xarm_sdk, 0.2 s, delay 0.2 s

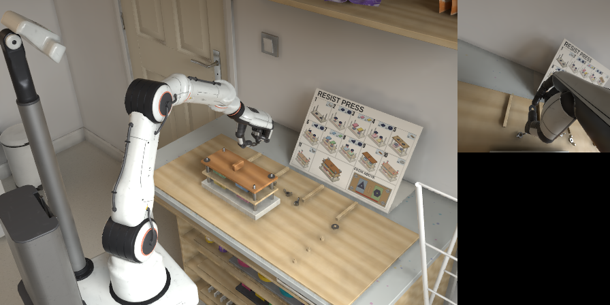R 675 275 116, 1 5 -100, 98 -17 1, 5, tips 24 47 155, 26 83 158, 9 63 89, -14 60 80, -31 60 72. Base. Camera -289 -1033 1185, 45 69 -56, 82 -58 -5
arm.set_servo_cartesian([675.5, 274.5, 115.7, 179.7, -3.1, 80.0])
arm.set_gripper_position(33)
arm.move_thumb(24.1, 46.7, 155.2)
arm.move_index(26.1, 83.5, 157.6)
arm.move_middle(8.9, 63.0, 89.2)
arm.move_ring(-14.5, 60.2, 79.6)
arm.move_little(-31.3, 59.7, 72.3)
base.move(0.0, 0.0, 0.0)

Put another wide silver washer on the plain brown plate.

arm.set_servo_cartesian([597.2, 296.4, 145.5, 179.7, -3.1, 100.8])
arm.set_gripper_position(0)
arm.move_thumb(25.4, 58.8, 149.9)
arm.move_index(27.8, 71.9, 151.8)
arm.move_middle(8.9, 63.0, 89.1)
arm.move_ring(-14.8, 60.6, 79.4)
arm.move_little(-30.6, 59.7, 72.1)
